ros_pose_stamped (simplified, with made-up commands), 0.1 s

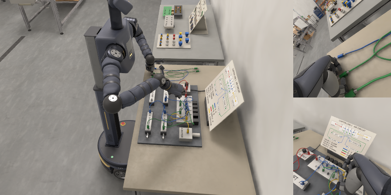R 441 -201 240, -6 34 -94, 98 18 0, 11, tips 17 28 106, 17 65 108, 6 43 74, -10 40 66, -21 39 60. L 203 321 -3, 2 -9 -100, 19 -98 9, 13, tips 17 -27 106, 18 -66 107, 6 -43 74, -10 -40 66, -21 -39 60. Base. Camera 508 -1379 1250, -16 73 -66, 98 17 -4
right_pose: {position: {x: 0.4407, y: -0.2010, z: 0.2399}, orientation: {x: -0.631, y: -0.756, z: -0.114, w: 0.134}}
right_gripper: {position: 0.0111}
right_thumb: {thumb_x: 0.0171, thumb_y: 0.0282, thumb_z: 0.1063}
right_index: {index_x: 0.0174, index_y: 0.0654, index_z: 0.1078}
right_middle: {middle_x: 0.0065, middle_y: 0.0432, middle_z: 0.0742}
right_ring: {ring_x: -0.0099, ring_y: 0.0403, ring_z: 0.0662}
right_little: {little_x: -0.0215, little_y: 0.0391, little_z: 0.0596}
left_pose: {position: {x: 0.2032, y: 0.3211, z: -0.0028}, orientation: {x: 0.995, y: 0.095, z: 0.003, w: 0.044}}
left_gripper: {position: 0.0126}
left_thumb: {thumb_x: 0.0171, thumb_y: -0.0272, thumb_z: 0.1062}
left_index: {index_x: 0.0175, index_y: -0.0664, index_z: 0.1071}
left_middle: {middle_x: 0.0061, middle_y: -0.0431, middle_z: 0.0743}
left_ring: {ring_x: -0.0098, ring_y: -0.0400, ring_z: 0.0661}
left_little: {little_x: -0.0214, little_y: -0.0388, little_z: 0.0599}
base: {forward: 0.0000, left: 0.0000, turn_left: 0.000}

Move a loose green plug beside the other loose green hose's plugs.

right_pose: {position: {x: 0.4407, y: -0.2008, z: 0.2399}, orientation: {x: -0.631, y: -0.756, z: -0.114, w: 0.134}}
right_gripper: {position: 0.0112}
right_thumb: {thumb_x: 0.0171, thumb_y: 0.0280, thumb_z: 0.1064}
right_index: {index_x: 0.0167, index_y: 0.0652, index_z: 0.1078}
right_middle: {middle_x: 0.0064, middle_y: 0.0432, middle_z: 0.0743}
right_ring: {ring_x: -0.0099, ring_y: 0.0403, ring_z: 0.0663}
right_little: {little_x: -0.0211, little_y: 0.0391, little_z: 0.0599}
left_pose: {position: {x: 0.2034, y: 0.3215, z: -0.0032}, orientation: {x: 0.995, y: 0.095, z: 0.004, w: 0.044}}
left_gripper: {position: 0.0114}
left_thumb: {thumb_x: 0.0171, thumb_y: -0.0292, thumb_z: 0.1062}
left_index: {index_x: 0.0175, index_y: -0.0649, index_z: 0.1081}
left_middle: {middle_x: 0.0061, middle_y: -0.0433, middle_z: 0.0737}
left_little: {little_x: -0.0212, little_y: -0.0387, little_z: 0.0600}
